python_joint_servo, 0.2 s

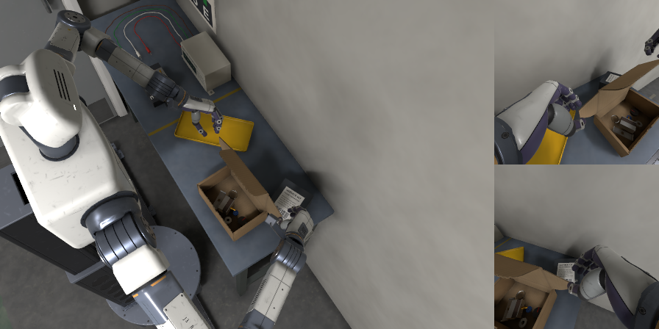R joints 7 73 -31 111 79 -27 29, 476 -277 1034, -2 56 -83, 100 6 2, 24, tips 15 27 124, 21 67 125, 4 67 125, -12 67 122, -28 69 109. L joints 42 60 -75 126 28 -37 77, 430 98 1032, -6 -50 -86, -97 22 -6, 25, tips 15 -27 124, 21 -66 125, 4 -67 125, -12 -67 122, -28 -69 109. Torso joints 881. Base. Camera 149 -541 2230, 24 36 -90, 85 -53 2
right.servo_j([0.127, 1.266, -0.546, 1.944, 1.387, -0.472, 0.499])
right.gripper.move(0.024)
right.move_thumb(0.015, 0.027, 0.124)
right.move_index(0.021, 0.067, 0.125)
right.move_middle(0.004, 0.067, 0.125)
right.move_ring(-0.012, 0.067, 0.122)
right.move_little(-0.028, 0.069, 0.109)
left.servo_j([0.730, 1.049, -1.314, 2.202, 0.489, -0.651, 1.349])
left.gripper.move(0.025)
left.move_thumb(0.015, -0.027, 0.124)
left.move_index(0.021, -0.066, 0.125)
left.move_middle(0.004, -0.067, 0.125)
left.move_ring(-0.012, -0.067, 0.122)
left.move_little(-0.028, -0.069, 0.109)
torso.move(0.881)
base.move(0.000, 0.000, 0.000)

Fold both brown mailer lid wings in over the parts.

right.servo_j([0.146, 1.221, -0.562, 1.914, 1.385, -0.507, 0.493])
right.move_ring(-0.012, 0.067, 0.121)
right.move_little(-0.027, 0.069, 0.109)
left.servo_j([0.674, 1.032, -1.240, 2.204, 0.428, -0.725, 1.514])
left.move_thumb(0.015, -0.026, 0.124)
left.move_index(0.021, -0.067, 0.126)
left.move_middle(0.004, -0.066, 0.125)
